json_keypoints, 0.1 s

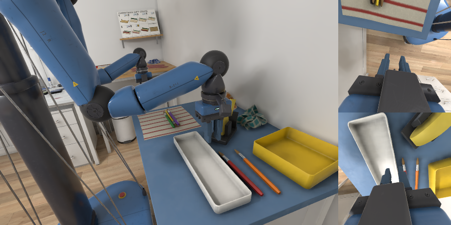R 493 -267 85, 0 1 -100, 100 4 0, 23. L 350 290 82, 0 -17 -98, -100 -4 1, 29. Base. Camera 275 -688 397, 18 89 -42, 97 -24 -10
{"right": {"points": [493.2, -268.1, 205.2, 471.2, -268.0, 85.3, 514.5, -266.4, 85.1]}, "left": {"points": [350.1, 311.2, 200.3, 325.6, 289.4, 82.3, 374.9, 291.3, 82.0]}, "base": [0.0, 0.0, 0.000]}

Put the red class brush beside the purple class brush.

{"right": {"points": [510.2, -308.5, 196.9, 488.6, -310.1, 76.9, 531.8, -307.8, 76.9]}, "left": {"points": [350.3, 311.2, 200.3, 325.7, 289.5, 82.2, 375.0, 291.3, 81.9]}}
